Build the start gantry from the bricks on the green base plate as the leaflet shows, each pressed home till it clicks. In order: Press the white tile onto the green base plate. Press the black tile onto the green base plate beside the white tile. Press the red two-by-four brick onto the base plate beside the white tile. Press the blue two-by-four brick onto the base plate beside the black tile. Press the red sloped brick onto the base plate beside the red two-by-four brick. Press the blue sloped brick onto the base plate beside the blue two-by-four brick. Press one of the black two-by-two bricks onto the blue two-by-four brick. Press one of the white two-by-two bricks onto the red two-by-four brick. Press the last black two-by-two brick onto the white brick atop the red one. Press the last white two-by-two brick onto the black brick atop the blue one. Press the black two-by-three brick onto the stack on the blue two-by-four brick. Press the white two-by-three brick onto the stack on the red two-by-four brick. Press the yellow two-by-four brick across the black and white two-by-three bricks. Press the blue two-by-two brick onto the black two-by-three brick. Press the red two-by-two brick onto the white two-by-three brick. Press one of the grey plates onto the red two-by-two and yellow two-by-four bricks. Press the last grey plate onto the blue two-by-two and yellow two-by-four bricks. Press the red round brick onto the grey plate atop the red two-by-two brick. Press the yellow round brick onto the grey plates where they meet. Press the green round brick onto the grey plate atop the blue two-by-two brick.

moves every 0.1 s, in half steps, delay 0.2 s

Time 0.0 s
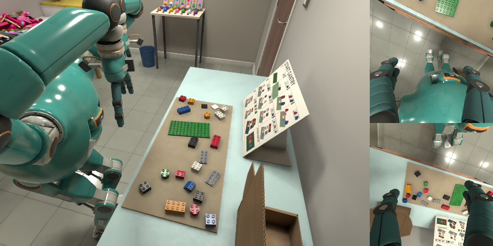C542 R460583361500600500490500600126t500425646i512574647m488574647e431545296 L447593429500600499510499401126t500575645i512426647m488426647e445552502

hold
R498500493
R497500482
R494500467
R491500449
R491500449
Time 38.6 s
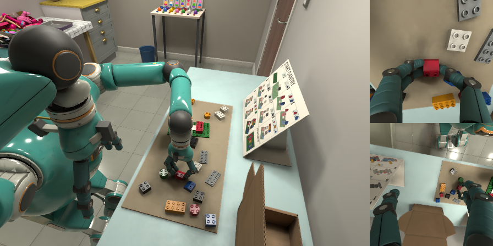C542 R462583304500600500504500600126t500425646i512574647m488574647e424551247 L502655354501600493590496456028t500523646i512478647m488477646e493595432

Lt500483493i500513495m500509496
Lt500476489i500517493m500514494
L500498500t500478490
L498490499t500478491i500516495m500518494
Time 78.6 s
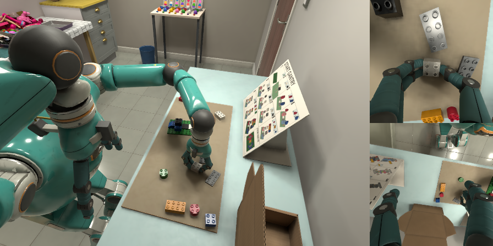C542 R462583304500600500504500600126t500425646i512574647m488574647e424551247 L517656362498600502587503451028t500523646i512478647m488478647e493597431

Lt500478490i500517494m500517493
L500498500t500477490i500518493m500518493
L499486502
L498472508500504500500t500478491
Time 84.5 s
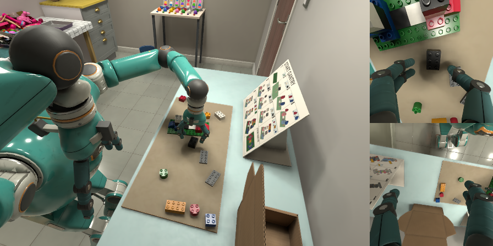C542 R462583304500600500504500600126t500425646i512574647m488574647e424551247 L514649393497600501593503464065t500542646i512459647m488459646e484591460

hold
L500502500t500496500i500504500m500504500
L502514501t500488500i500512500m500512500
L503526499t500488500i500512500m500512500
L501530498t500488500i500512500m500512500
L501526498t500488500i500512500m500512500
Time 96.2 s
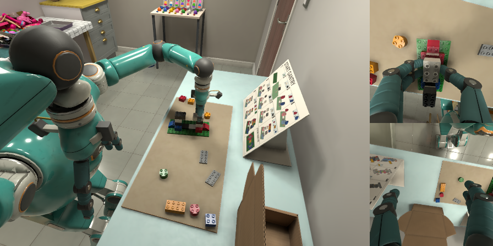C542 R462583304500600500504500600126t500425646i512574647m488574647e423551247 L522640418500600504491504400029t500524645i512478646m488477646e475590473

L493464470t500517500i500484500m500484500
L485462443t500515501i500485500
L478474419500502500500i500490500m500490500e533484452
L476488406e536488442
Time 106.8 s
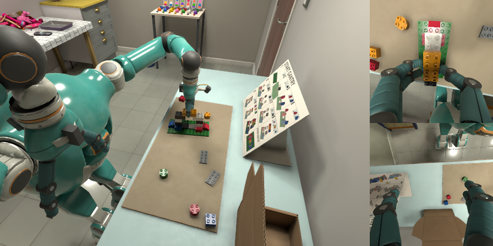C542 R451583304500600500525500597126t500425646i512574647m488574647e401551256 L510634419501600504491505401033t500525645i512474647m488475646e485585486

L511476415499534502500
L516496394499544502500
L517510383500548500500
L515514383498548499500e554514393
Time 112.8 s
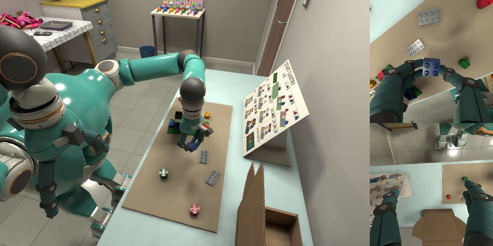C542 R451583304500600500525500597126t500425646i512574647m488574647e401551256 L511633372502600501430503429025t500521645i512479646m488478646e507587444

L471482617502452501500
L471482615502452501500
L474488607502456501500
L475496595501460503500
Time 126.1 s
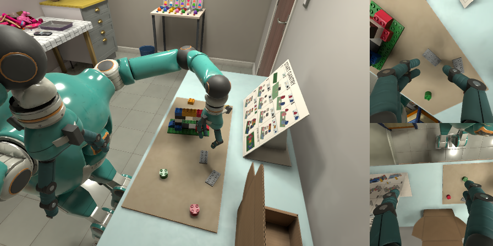C542 R451583304500600500525500597126t500425646i512574647m488574647e401551256 L528637374498600503556503417044t500531645i512470646m488470646e507586445

L511544415499462497500
L508536444498474499500
L504526468498486499500
L502514488498494499500
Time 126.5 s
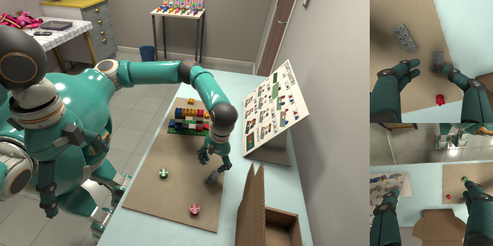C542 R451583304500600500525500597126t500425646i512574647m488574647e401551256 L531647354498600502579503439044t500531645i512470646m488470646e509591425

hold
hold
hold
L500504500t500493500i500508500m500508500
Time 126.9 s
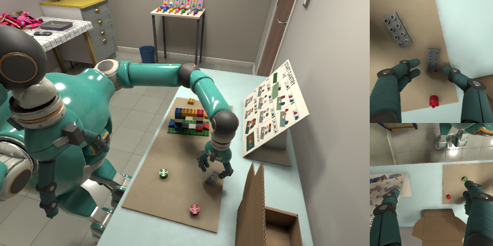C542 R451583304500600500525500597126t500425646i512574647m488574647e401551256 L531649352498600501582502442044t500531645i512470646m488470646e509593421

L500508500t500489500i500512500m500512500
L500510500t500489500i500512500m500512500
L501512498i500507500m500507500
L501514498i500502499m500502499
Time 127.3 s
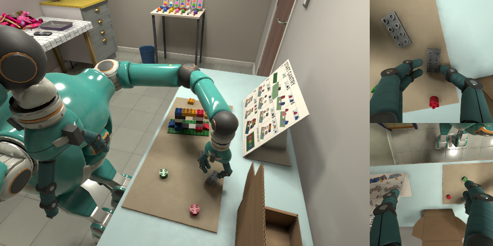C542 R451583304500600500525500597126t500425646i512574647m488574647e401551256 L531650352498600501581502442029t500524645i512477647m488477646e509594421

L500514500t500499501i500503500m500503500
L500514500t500501500i500501500m500501500
L500514500t500497499i500502500m500502500
L500512500t500497500i500502500m500502500
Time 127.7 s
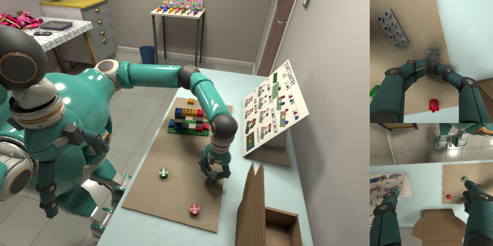C542 R451583304500600500525500597126t500425646i512574647m488574647e401551256 L531653351498600501581502442020t500519645i512482646m488482646e509595421

L500510500t500498500i500501500m500501500
L500506500t500496499i500503499m500503499
L500504500t500500501i500501500m500500501
Lt500497499i500502499m500502499
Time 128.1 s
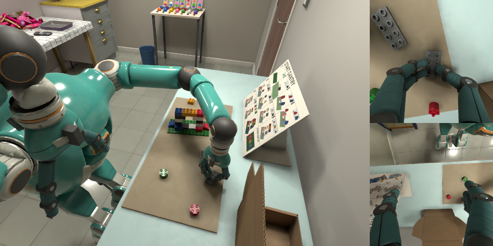C542 R451583304500600500525500597126t500425646i512574647m488574647e401551256 L531655351498600501581502442016t500517645i512484646m488484646e509596421

Lt500497499i500503499m500502499
Lm500503499
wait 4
L500500500
hold
L500500500t500497500
Li500502500m500501500
L500500500t500497499i500503499m500502499
L500500500t500496498i500503499m500503499
Lt500495498i500504499m500504499
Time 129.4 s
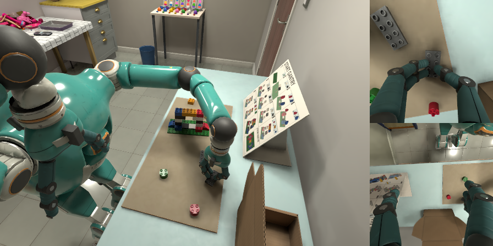C542 R451583304500600500525500597126t500425646i512574647m488574647e401551256 L532655351498600501581502442009t500513644i512487645m488487645e509596421

Lt500495498i500504499
Lt500494498i500505499m500505499
Lt500493497m500506498
Lt500492497i500506498
L500500500t500494497i500504498m500505498
hold
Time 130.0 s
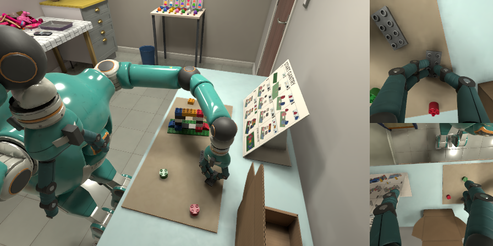C542 R451583304500600500525500597126t500425646i512574647m488574647e401551256 L531655351498600501581502442008t500513644i512488645m488488646e509596421

L500498500
Lt500494498i500504499
hold
L500498500
L500496500e500490500
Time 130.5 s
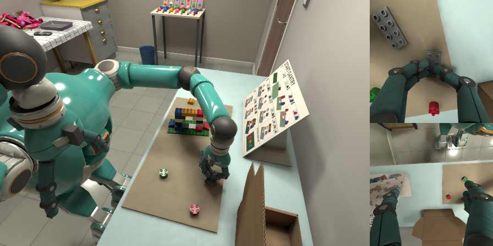C542 R451583304500600500525500597126t500425646i512574647m488574647e401551256 L531655351498600501581502442008t500513644i512488645m488488646e509596421

L500494500
L499482502
L499468510500504500500
L495458536500514500500
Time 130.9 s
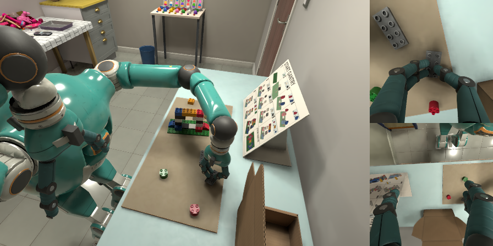C542 R451583304500600500525500597126t500425646i512574647m488574647e401551256 L531654351498600501581502442008t500513644i512488646m488488646e509595421

L488452561500526500500
L485450579500536500500
L484452587500540500500
L484456589500540500500t500493497
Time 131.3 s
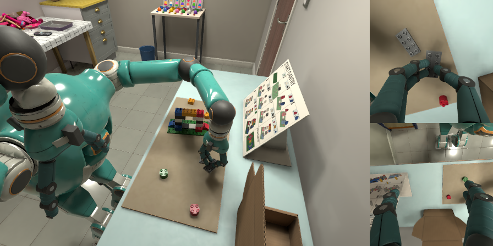C542 R451583304500600500525500597126t500425646i512574647m488574647e401551256 L530644361499600501573502431008t500513644i512488646m488488646e509590429

L484460587500538500500t500492497i500506498m500506498
L484462589502538501500t500494497i500504498m500505498
L484464587501538503500
L482466587501540503500
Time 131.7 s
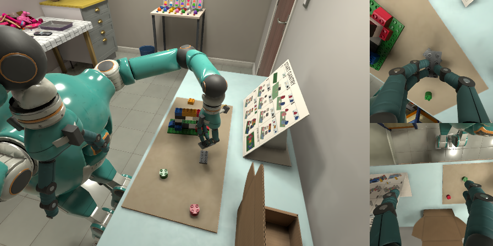C542 R451583304500600500525500597126t500425646i512574647m488574647e401551256 L526635380500600501550501413008t500513644i512488646m488488646e507586448

L484468587500540500500
L484472587500540500500e459482575
L484478587502538501500
L484488583502538501500
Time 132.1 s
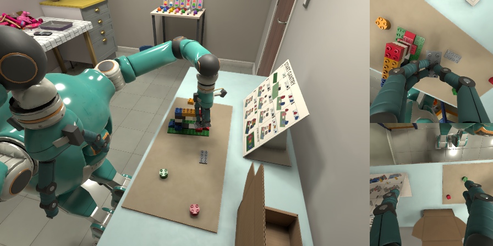C542 R451583304500600500525500597126t500425646i512574647m488574647e401551256 L522628399500600501522501402008t500513644i512488645m488488646e500583465

L485500577499534502500
L490506558499526502500
L495508536502516501500
L497508516502508501500
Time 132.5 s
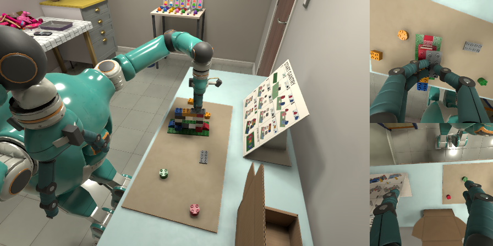C542 R451583304500600500525500597126t500425646i512574647m488574647e401551256 L519626416500600501496501400008t500513644i512488645m488488646e490581480

L501506504
L501504498
L501502498
hold
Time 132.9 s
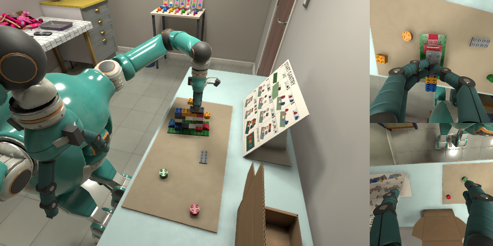C542 R451583304500600500525500597126t500425646i512574647m488574647e401551256 L518627419500600502490502401008t500513644i512488645m488488646e486581484

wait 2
L499502502500494500500
L501502503501490498500
L501502503501492498500
L500502500
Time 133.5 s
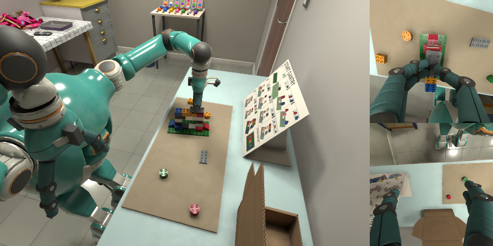C542 R451583304500600500525500597126t500425646i512574647m488574647e401551256 L518627419500600502492502400008t500513644i512488645m488488646e487582484

L500506500
L500508500
L498514499
L497522501
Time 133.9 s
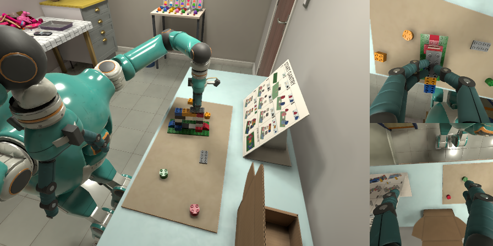C542 R451583304500600500525500597126t500425646i512574647m488574647e401551256 L519628420501600502496502400008t500513644i512488645m488488646e486582484

L497530501t500492497i500506499m500506498
L497536501t500490496i500507498m500507497
L499536502
Lm500508498
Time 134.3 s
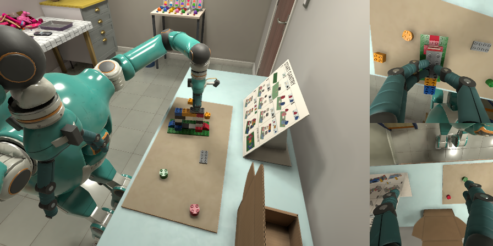C542 R451583304500600500525500597126t500425646i512574647m488574647e401551256 L519629420502600502496502400008t500513644i512488644m488488645e486582485

L499536502
hold
L499532502
L499516502502500507500
L500498500501500509500
L498496499
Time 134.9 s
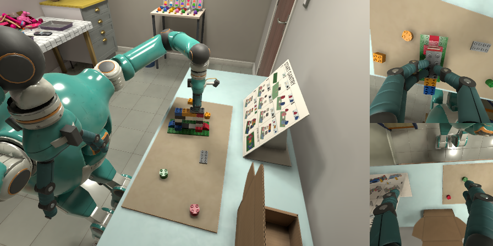C542 R451583304500600500525500597126t500425646i512574647m488574647e401551256 L519629420503600502496502400008t500513643i512488644m488487645e486582485

hold
L498502499t500494498i500504499m500505498
L500506500
L502514501
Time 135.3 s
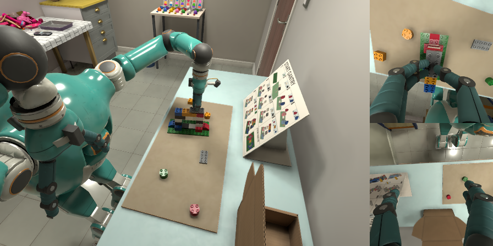C542 R451583304500600500525500597126t500425646i512574647m488574647e401551256 L518628420499600502496502400008t500513644i512488645m488488646e487582484

L500524500502500501500t500493497i500505499m500506498
L499532502t500491496i500506498m500507497
L499536502t500490496i500507498m500508497
L499534502
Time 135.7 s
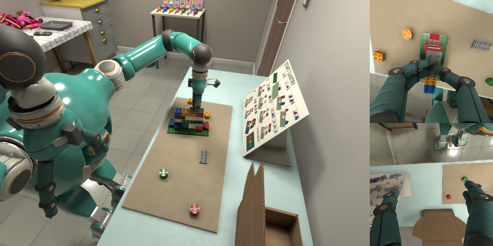C542 R451583304500600500525500597126t500425646i512574647m488574647e401551256 L518629420500600502496502400008t500513644i512488645m488487646e487582484

hold
hold
L501514503t500492497i500505499m500506498e501498498
L501496503t500500499i500498501m500499500e498490499
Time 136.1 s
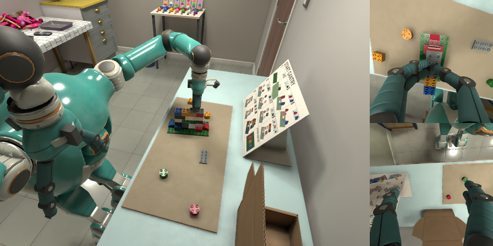C542 R451583304500600500525500597126t500425646i512574647m488574647e401551256 L518630420500600502496502400008t500513644i512488644m488488645e487583484

L501482503t500509501i500490502m500491501
L501470496500496500500t500512501i500488502m500488501
L502468473500476500500t500511502
L506476449500454500500
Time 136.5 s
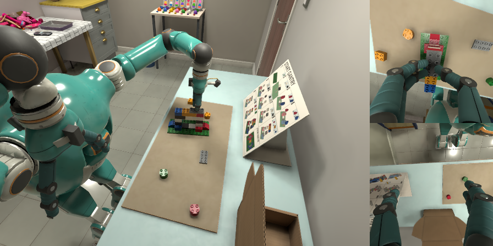C542 R451583304500600500525500597126t500425646i512574647m488574647e401551256 L518627420499600503496503400016t500517644i512484645m488484646e487581484

L508496429501434498500
L510516417501422498500
L511538413501416498500
L511554413499414497500
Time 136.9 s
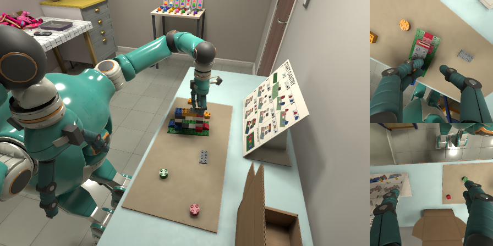C542 R451583304500600500525500597126t500425646i512574647m488574647e401551256 L520624408498600502534503406031t500525645i512477646m488476646e493580476

L512566411499414497500e537520432
L511568413501416498500e534520429
L511568421500422500500e529522431
L510562432498434499500
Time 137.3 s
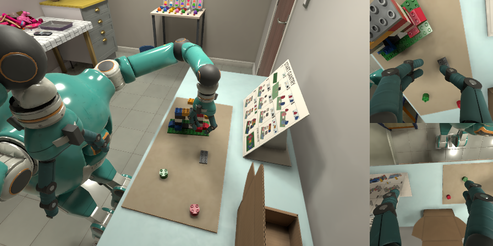C542 R451583304500600500525500597126t500425646i512574647m488574647e401551256 L523636389498600501583502444032t500525646i512477646m488476646e502584461

L507548454498454499500
L502532473501474498500
L501516492500488500500
hold
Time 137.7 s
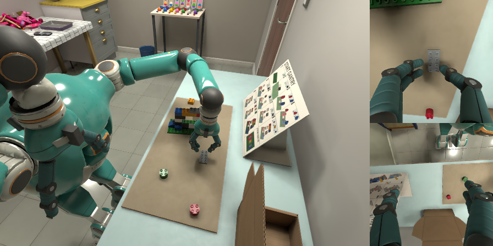C542 R451583304500600500525500597126t500425646i512574647m488574647e401551256 L524648376498600500598502483032t500525646i512477646m488476646e507589448

L500500500
hold
Lt500496500i500504500m500504500
L500506500t500495500
L500512500t500495500i500504500m500505500
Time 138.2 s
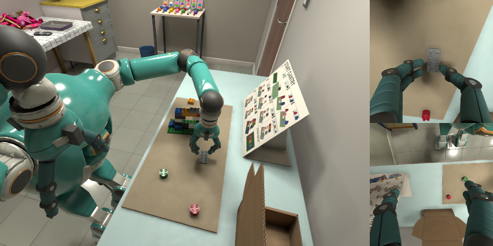C542 R451583304500600500525500597126t500425646i512574647m488574647e401551256 L524649376498600500599502486032t500525646i512477646m488476646e507590447

L500518500500502500500t500495500i500504500m500505500
L501520498t500495500i500504500m500504500
L500520500t500499500i500500501m500500501
L500518500t500496498i500503499m500503499
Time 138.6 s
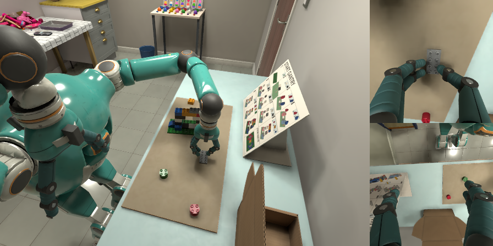C542 R451583304500600500525500597126t500425646i512574647m488574647e401551256 L524652375498600500599502485020t500519646i512481646m488482646e507591447

L500512500t500499500i500503500m500503500
L502508501t500497499i500502499m500502499
Lt500495499i500503499m500503499
L500504500t500492497i500505498m500505498
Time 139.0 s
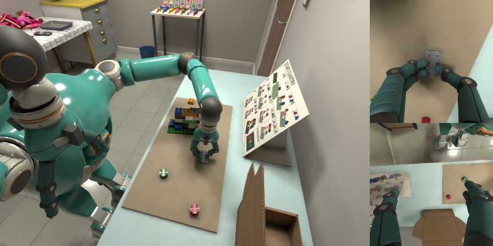C542 R451583304500600500525500597126t500425646i512574647m488574647e401551256 L524655375498600500599502485014t500516645i512484646m488484646e508593447

Lt500494498
Lt500498500i500502500m500501500
Lm500501500
Lt500497499i500502500
L498502499i500503499m500502499
Lt500495498m500503499
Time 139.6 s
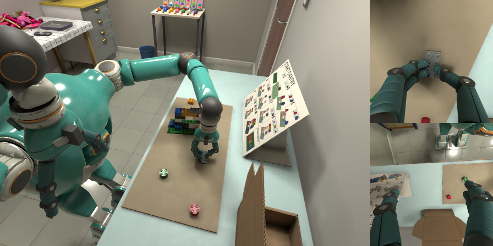C542 R451583304500600500525500597126t500425646i512574647m488574647e401551256 L525655375498600500599502485009t500513644i512486646m488487645e508593447

Li500504499
Lt500494498i500504499m500504499
Lt500493497i500505498
Lt500492497i500505498m500505498
L500500500t500491496i500506498m500506498
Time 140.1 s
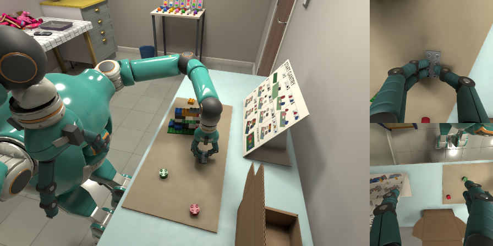C542 R451583304500600500525500597126t500425646i512574647m488574647e401551256 L525655375498600500599502485008t500513644i512487645m488487645e508593447

hold
Lt500490495i500507497m500507497
Lt500494498i500504499m500504499
hold
hold
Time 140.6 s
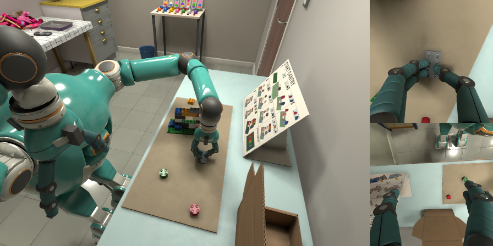C542 R451583304500600500525500597126t500425646i512574647m488574647e401551256 L525655375498600500599502485008t500512644i512487645m488487645e508593447

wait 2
L500500500
hold
L500498500
hold
L500496500
L500494500
L499484502
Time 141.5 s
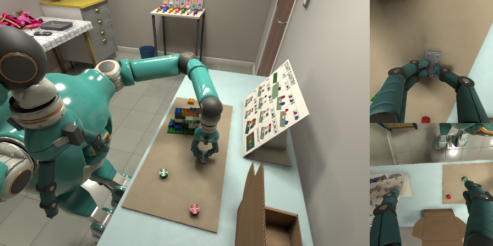C542 R451583304500600500525500597126t500425646i512574647m488574647e401551256 L525655375498600500599502485008t500512644i512487646m488487646e508593447

L496470505500506500500
L488450525500526500500
L476436549500546500500
L466426571500564500500
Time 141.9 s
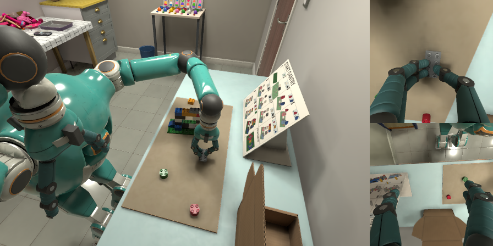C542 R451583304500600500525500597126t500425646i512574647m488574647e401551256 L524651376498600500599502483008t500512644i512487646m488487646e507591448

L461424582500576500500t500494497m500505498
L459426588500582500500t500492497i500505498m500506498
L459430588500584500500t500491496i500507497m500507497e451464581
L458444590500586500500
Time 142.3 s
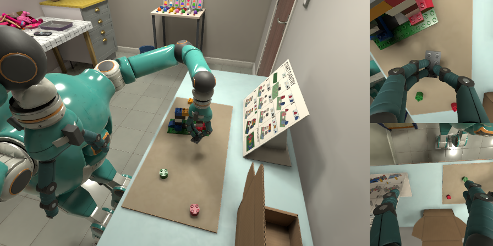C542 R451583304500600500525500597126t500425646i512574647m488574647e401551256 L518636390499600501582501443008t500512644i512487646m488487646e502584461

L456460589502586501500
L461486582501580503500t500490495
L466502571501570503500
L474510553501552503500
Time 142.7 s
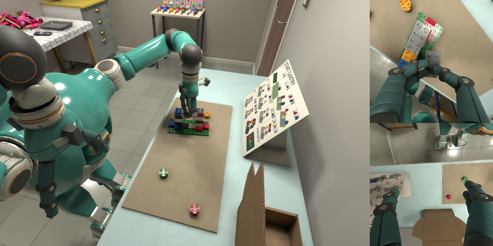C542 R451583304500600500525500597126t500425646i512574647m488574647e401551256 L508624409501600501532501405008t500512644i512487646m488487646e490579479

L485508533502532501500t500493497i500506498m500506498
L493508515500516500500t500495497i500504498m500504498
L499508504
hold
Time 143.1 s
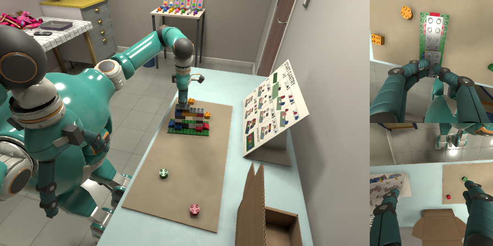C542 R451583304500600500525500597126t500425646i512574647m488574647e401551256 L503625421501600502493502400008t500512644i512487646m488486646e480579489

hold
hold
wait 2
L501506498502494501500
L501510498502490501500
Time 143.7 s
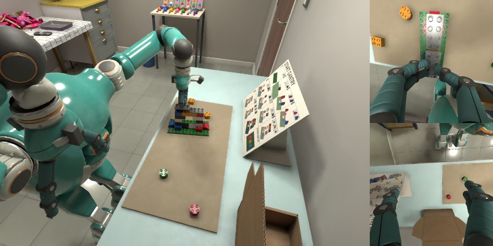C542 R451583304500600500525500597126t500425646i512574647m488574647e401551256 L502626421500600502491502400008t500512644i512487645m488487645e480579490

L500512500502492501500
L500510500
L500508500
L500508500
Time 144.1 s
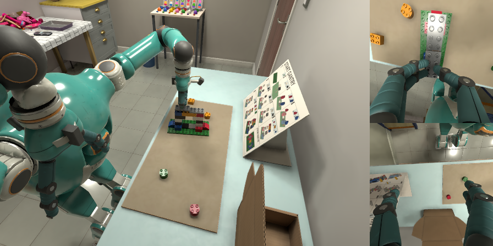C542 R451583304500600500525500597126t500425646i512574647m488574647e401551256 L503627421500600503496503400008t500512644i512487645m488487645e480579490

L500512500
L500520500t500494498m500505499
L499528502t500493497i500506498m500506498
L501532503t500491497i500507498m500508498
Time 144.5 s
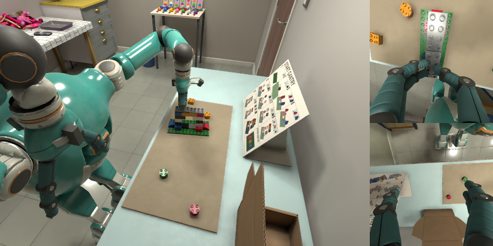C542 R451583304500600500525500597126t500425646i512574647m488574647e401551256 L502629421500600503496503400008t500512643i512487645m488486645e480580490

L501528503t500490496
Li500507499
hold
hold
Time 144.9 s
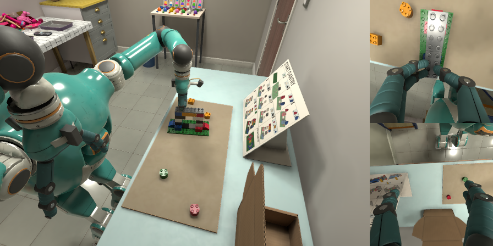C542 R451583304500600500525500597126t500425646i512574647m488574647e401551256 L502630421501600503496503400008t500512643i512487644m488487645e480580490

L501512503t500494498i500504500m500505499
L501496503t500507501i500492502m500492501
L500480500t500521502i500478502m500479502
L500470494t500524502i500475502m500476502
L502472467t500522501i500480501m500480501e527488469
